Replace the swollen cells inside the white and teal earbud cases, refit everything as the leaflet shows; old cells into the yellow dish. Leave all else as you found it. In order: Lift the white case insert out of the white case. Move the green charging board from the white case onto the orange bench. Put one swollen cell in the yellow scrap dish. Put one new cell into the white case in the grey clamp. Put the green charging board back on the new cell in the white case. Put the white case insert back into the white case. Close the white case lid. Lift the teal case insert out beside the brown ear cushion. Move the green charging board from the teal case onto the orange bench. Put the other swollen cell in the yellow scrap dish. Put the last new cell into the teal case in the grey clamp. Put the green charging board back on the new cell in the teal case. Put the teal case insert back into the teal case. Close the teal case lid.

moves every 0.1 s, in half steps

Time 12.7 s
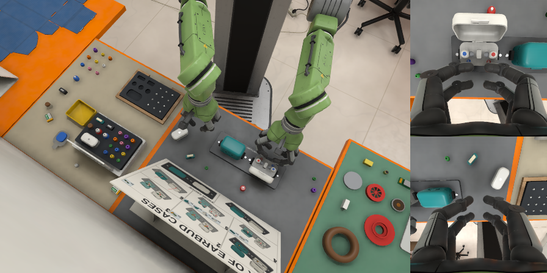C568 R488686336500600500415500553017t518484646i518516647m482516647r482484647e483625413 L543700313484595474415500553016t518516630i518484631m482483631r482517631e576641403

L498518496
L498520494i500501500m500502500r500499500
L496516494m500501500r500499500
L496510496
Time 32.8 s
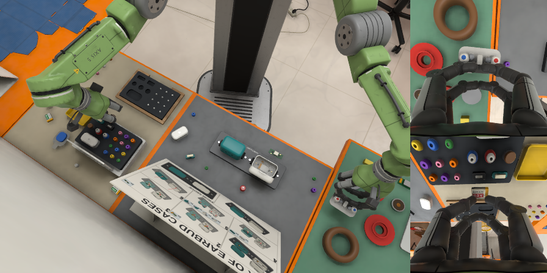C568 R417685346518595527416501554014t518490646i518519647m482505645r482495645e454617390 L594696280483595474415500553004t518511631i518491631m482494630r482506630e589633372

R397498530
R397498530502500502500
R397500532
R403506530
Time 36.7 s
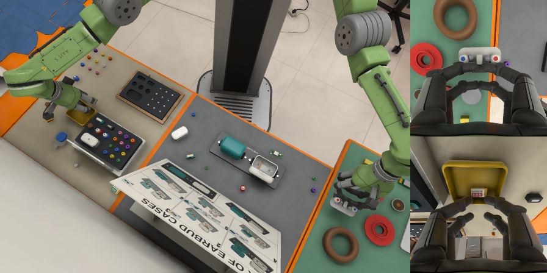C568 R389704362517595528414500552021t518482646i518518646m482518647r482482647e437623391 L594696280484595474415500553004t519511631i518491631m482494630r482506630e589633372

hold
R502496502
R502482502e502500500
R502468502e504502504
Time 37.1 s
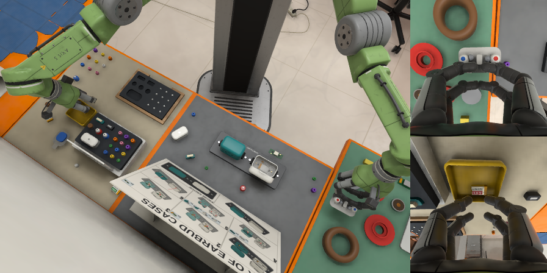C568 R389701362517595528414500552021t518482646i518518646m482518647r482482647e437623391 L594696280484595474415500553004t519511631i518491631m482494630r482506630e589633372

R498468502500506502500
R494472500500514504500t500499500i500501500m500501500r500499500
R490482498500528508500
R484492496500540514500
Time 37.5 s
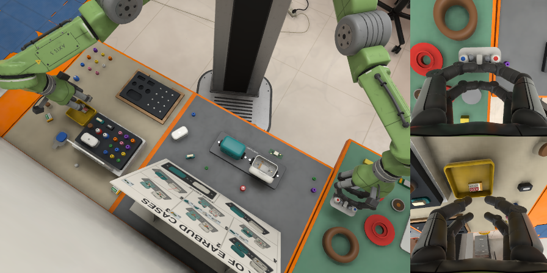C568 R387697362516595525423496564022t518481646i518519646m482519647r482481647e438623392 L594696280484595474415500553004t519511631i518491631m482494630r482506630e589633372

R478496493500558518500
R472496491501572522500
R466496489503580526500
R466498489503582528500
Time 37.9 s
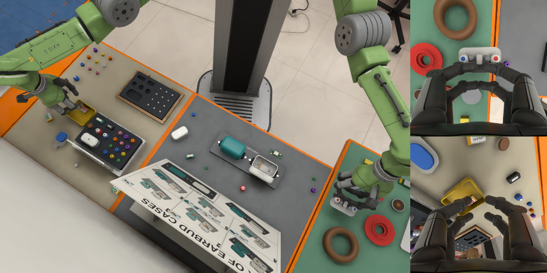C568 R380697359512597519469485594022t518481646i518519646m482519647r482481647e435626392 L594696280484595474415500553004t519511631i518491631m482494630r482506630e589633372

R466498489499582526500
R468498489497582524500
R468496491494584520500
R468496491492586518500
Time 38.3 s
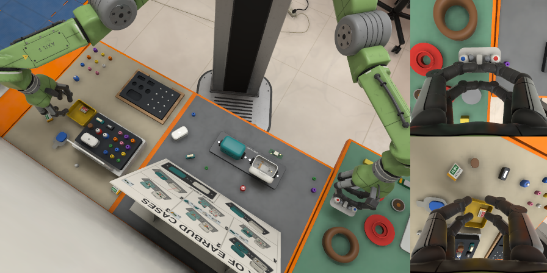C568 R372697356505599512532487594022t518481646i518519646m482519647r482481647e433628392 L594696280484595474415500553004t519511631i518491631m482494630r482506630e589633372

R466496489492586518500
R468498489492584516500
R468498489490584516500
R468498489490586516500
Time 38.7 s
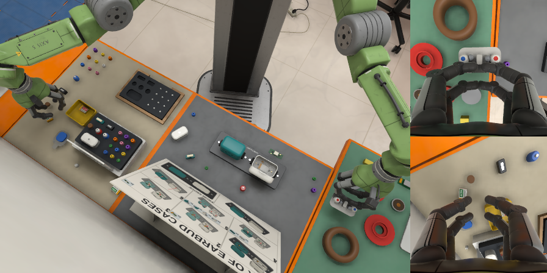C568 R364697353499600505582498557022t518481646i518519646m482519647r482481647e430629392 L594696280484595474415500553004t519511631i518491631m482494630r482506630e589633372

R468496489488586514500
R468498489486584510500
R466498489484584506500
R466496489482584506500
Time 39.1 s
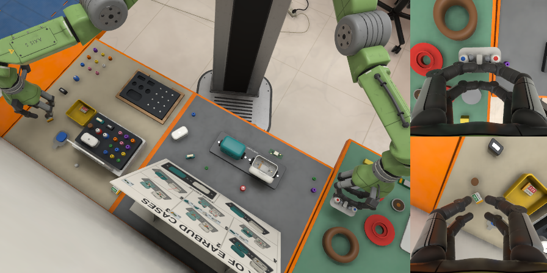C568 R357697350493600498600507497022t518481646i518519646m482519647r482481647e427629392 L594696280484595474415500553004t519511631i518491631m482494630r482506630e589633372

R470498491480586506500
R472498493480586506500
R476498493482582506500
R482500492484574504500
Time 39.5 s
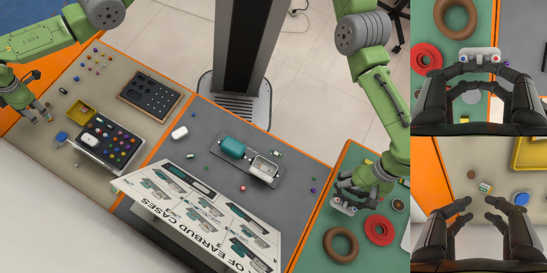C568 R350697348485599491579506438022t518481646i518519646m482519647r482481647e426629393 L594696280484595474415500553004t519511631i518491631m482494630r482506630e589633372

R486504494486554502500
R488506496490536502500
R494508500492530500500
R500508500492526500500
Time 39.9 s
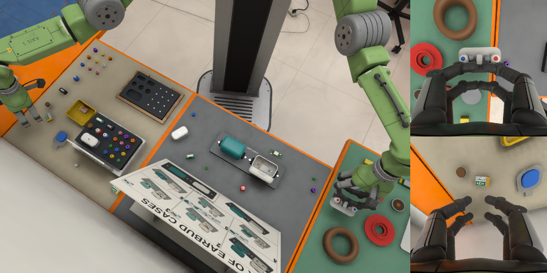C568 R348699347482598489558501418022t518481646i518519646m482519647r482481647e425629393 L594696280484595474415500553004t519511631i518491631m482494630r482506630e589633372

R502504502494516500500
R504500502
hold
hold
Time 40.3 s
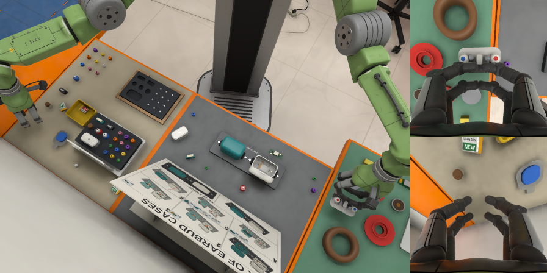C568 R348700347481598488554500416022t518481646i518519646m482519647r482481647e426630393 L594696280484595474415500553004t519511631i518491631m482494630r482506630e589633372

hold
R502486502500502500500
R504472504500504500500
R512468510500504502500
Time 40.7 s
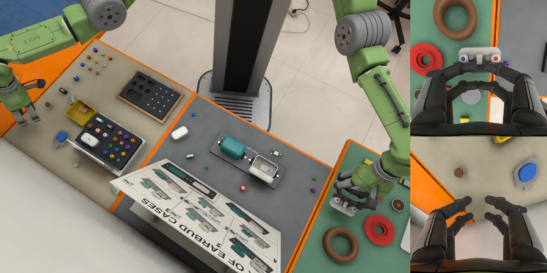C568 R348697347481597488553500415022t518481646i518519646m482519647r482481647e426630393 L594696280484595474415500553004t519511631i518491631m482494630r482506630e589633372

R524474519500506500500
R539484533500508500500
R547496543500510500500
R541510539500510500500
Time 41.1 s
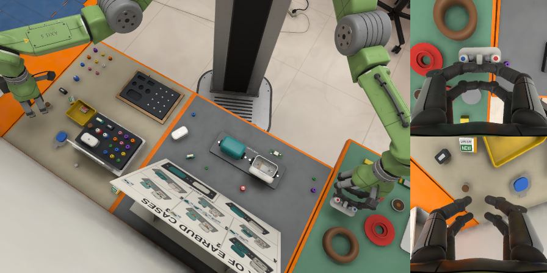C568 R356694354480597489547500412022t518481646i518519646m482519647r482481647e434638398 L594696280484595474415500553004t519511631i518491631m482494630r482506630e589633372

R529520527500508500500
R514526514500506500500
R504528504
R502518502500502498500
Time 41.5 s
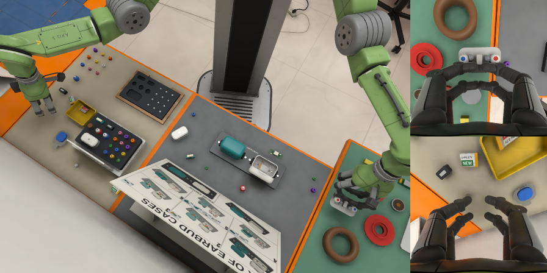C568 R358700356479597490544500410022t518481646i518519646m482519647r482481647e438642401 L594696280484595474415500553004t519511631i518491631m482494630r482506630e589633372

hold
hold
hold
hold
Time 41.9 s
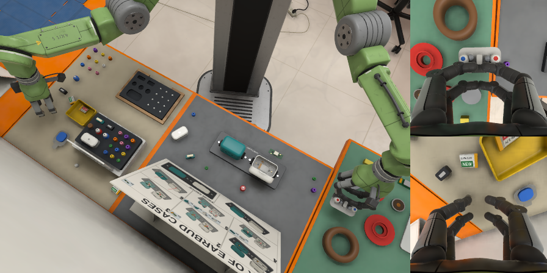C568 R358700356480597490543500410022t518481646i518519646m482519647r482481647e438642401 L594696280484595474415500553004t519511631i518491631m482494630r482506630e589633372

hold
R502490502
R506484504
R516484516
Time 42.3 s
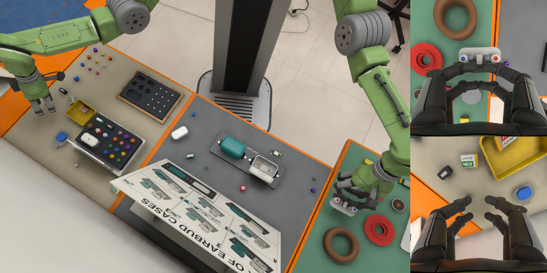C568 R359698356480597490543500410022t518481646i518519646m482519647r482481647e438642401 L594696280484595474415500553004t519511631i518491631m482494630r482506630e589633372

R529490529
R535496535
R535504533502500500500
R523510521
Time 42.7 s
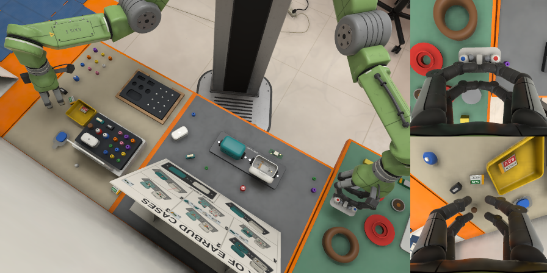C568 R366698363479597490543500410022t518481646i518519646m482519647r482481647e445647406 L594696280484595474415500553004t519511631i518491631m482494630r482506630e589633372

R510514508
R502510502
hold
hold
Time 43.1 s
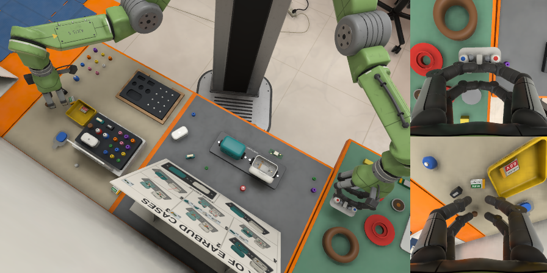C568 R366700363480597491543500410022t518481646i518519646m482519647r482481647e446648406 L594696280484595474415500553004t519511631i518491631m482494630r482506630e589633372

hold
R502492502500514500500t500502500i500498500m500497500r500503500
R502490500502528500500t500505500i500495500m500496500r500504500
R502490500504530500500t500502499i500496499m500496498r500504498
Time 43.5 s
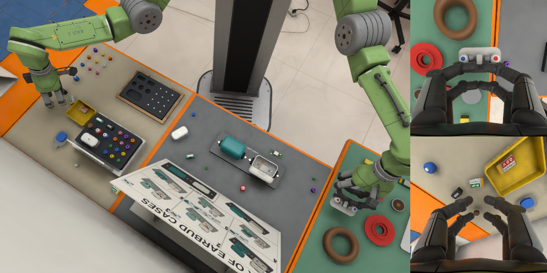C568 R366698364479598494531501405017t518484646i518516646m482516647r482484647e446647406 L594696280484595474415500553004t519511631i518491631m482494630r482506630e589633372

R504492502504526498500t500509497i500487496m500486495r500514495
R504492504502526498500t500501500i500498499m500497499r500503499
R506492506502530500500t500507497i500490496m500489496r500510496 Lt500496498i501508495
R508494506504538504500t500497502i500505503m500506503r500494503 Li501508495
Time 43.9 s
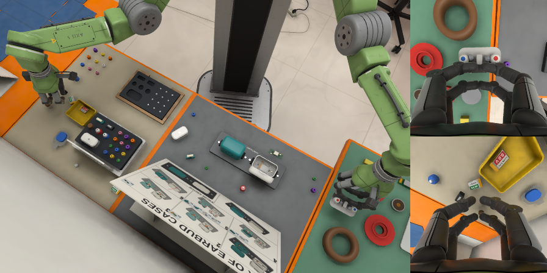C568 R367697364479598501510503401003t518489644i518508643m482507643r482493643e446647404 L594696280484595474415500553004t519511631i518491631m482494630r482506630e589633372

R508496508504548508500 Li501508495
R510496510506562512500i500506503m500507503 Li501507496
R514498510506574512500
R512498512506580514500
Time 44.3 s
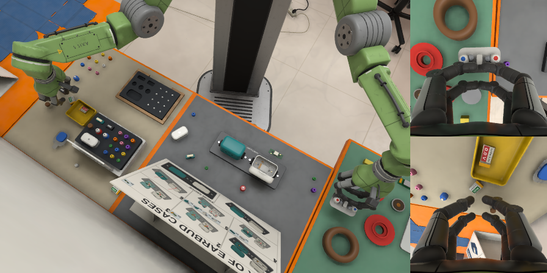C568 R369697366475595517462506408013t518486647i518514647m482514647r482486647e447647401 L594696280484595474415500553004t519511631i518491631m482494630r482506630e589633372

R512500514506580514500 Li501507496
R512500512506572514500 Li501507496
R510500510506560512500 Li501507496
R508502508504542510500 Li501507496
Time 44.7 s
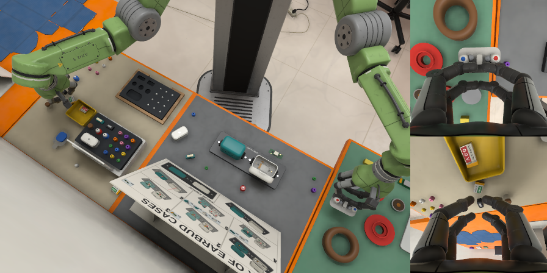C568 R371697369479592533422504438013t518485647i518514647m482514647r482486647e445645397 L594696280484595474415500553004t519511631i518491631m482494630r482506630e589633372

R506504506502526508500 Li501507496
R504504504502522508500 Li501507496
R502504502502522508500 Li501507496
R500502500502514506500 Li501507496
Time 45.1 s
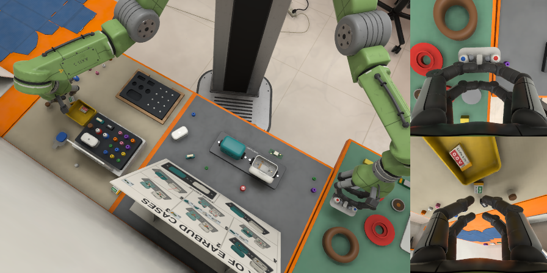C568 R372699370479590538413501450013t518485647i518514647m482514647r482486647e444644395 L594696280484595474415500553004t519511631i518491631m482494630r482506630e589633372

Li501507496
Li501507496
Li502507496
R502500504 Li502507496
R502510504500502500500 Li502507496
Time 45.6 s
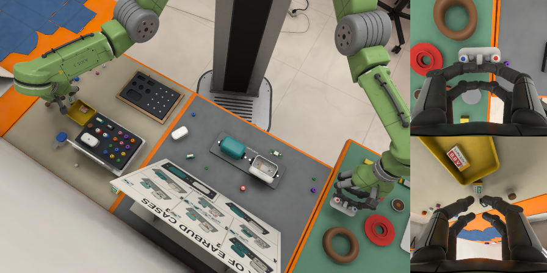C568 R372699369479590538412500452013t518485647i518514647m482514647r482486647e444644395 L594696280484595474415500553004t519511631i518491631m482494630r482506630e589633372

R504522504 Li502507496
R502526502498502500500 Li502507496
R502524502498502500500 Li502507496
R502520504 Li502507496
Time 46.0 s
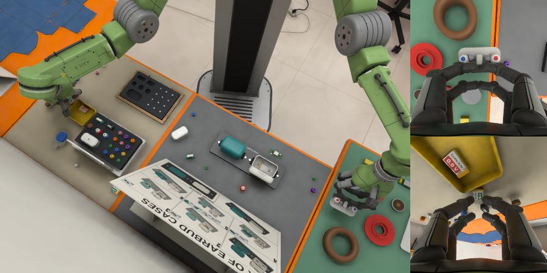C568 R372704370480590539411500454013t518485647i518514647m482514647r482486647e444644395 L594696280484595474415500553004t519511631i518491631m482494630r482506630e589633372

R502516502 Li502507496
Li502507496
R502502502 Li502507496
Rm500497500r500503500 Li502507496
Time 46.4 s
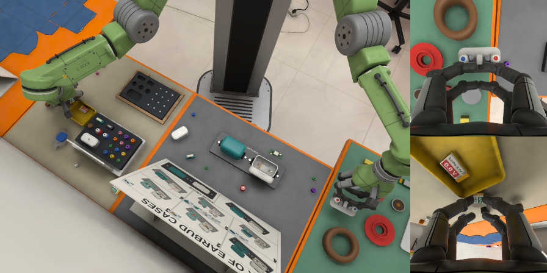C568 R372706370480590539411500454013t518485647i518514647m482514647r482486647e444644395 L594696280483595474415500553004t519511631i518491631m482494630r482506630e589633372

Rm500495500r500505500 Li502507496
Rm500495500r500505500 Li502507496
Rm500495500r500506500 Li502507496
Rm500495500r500506500 Li502507496
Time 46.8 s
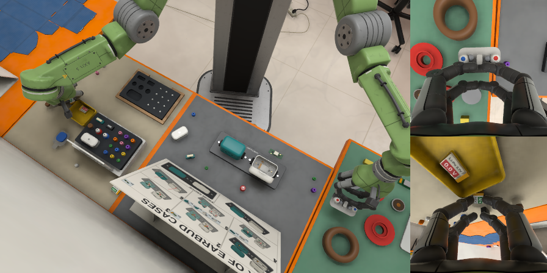C568 R372706370480590538411500454013t518485647i518514647m482509647r482491647e444645395 L594696280484595474415500553004t519511631i518491631m482494630r482506630e589633372

Ri500499500m500497500r500503500 Li502507496
Rt500506498i500491497m500492496r500508496 Li502507496
Li502507496
Rt500507498i500491497m500492496 Li502507496
R502500502 Li502507496
R502498502r500507497 Li502507496
R502496502 Li502507496
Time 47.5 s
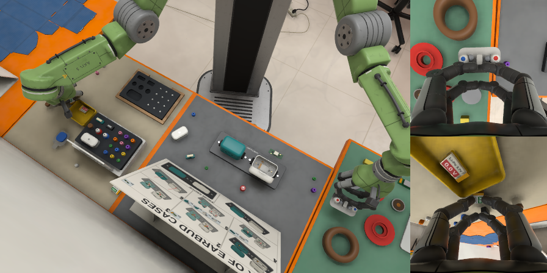C568 R372706370480590538411500454010t518487646i518513646m482506646r482494646e444645395 L594696280484595474415500553004t519511631i518491631m482494630r482506630e589633372

R500494502 Li502507496
Ri500492497r500508496 Li502507496
Rt500504498i500491497m500491496r500509496 Li502507496
Rt500506497i500490496m500489495r500510495 Li502507496
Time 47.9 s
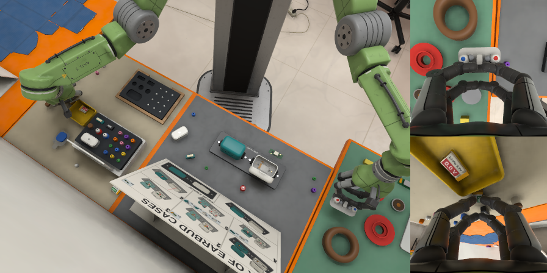C568 R372705370480590538411500454005t518489646i518510646m482506646r482494646e444644395 L594696280484595474415500553004t519511631i518491631m482494630r482506630e589633372

Rt500505498i500492497m500490496r500509496 Li502507496
Li502507496
R502490502 Li502507496
R502480502 Li502507496
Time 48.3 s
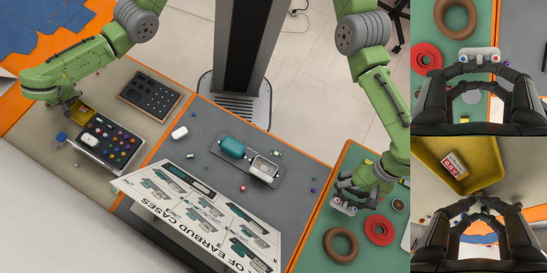C568 R372705370480590539411500454005t518489646i518510646m482506646r482494646e444644395 L594696280484595474415500553004t519511631i518491631m482494630r482506630e589633372

R502470502 Li502507496
R506464504500498500500 Li502507496
R514466512500490500500 Li502507496
R524478519500482500500t500506497i500491496m500490495r500511495 Li502507496
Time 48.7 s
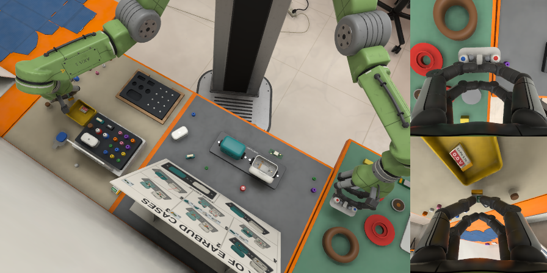C568 R373698371478590537413500451005t518489646i518510646m482506646r482494646e446645397 L594696280484595474415500553004t519511631i518491631m482494630r482506630e589633372

R535490527502474500500t500508497i500488495m500487494r500513494 Li502507496
R541498533502468500500t500509496i500486494m500485493r500515493 Li502507496
R545502537500466500500t500511495i500484492m500483491r500517491 Li502507496
R545504537500468500500t500513494i500482491m500481490r500519490 Li503507496
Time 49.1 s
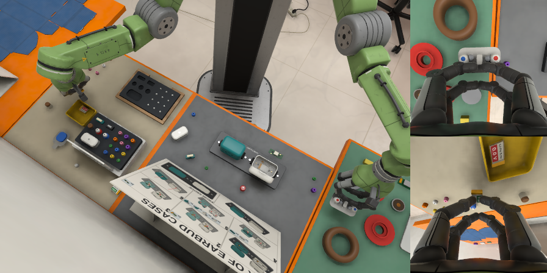C568 R381697377470590532426499433005t518489646i518509646m482505646r482494646e458652406 L594696280484595474415500553004t519511631i518491631m482494630r482506630e589633372

R537508531502472500500t501514493i500480489m500479488r500521488 Li503507496
R529514523502476500500 Li503507496
R518526514500486498500t500512495i500483492m500482491r500518491 Li503507496
R508534508t500507497i500490495m500489495r500511495 Li503507496
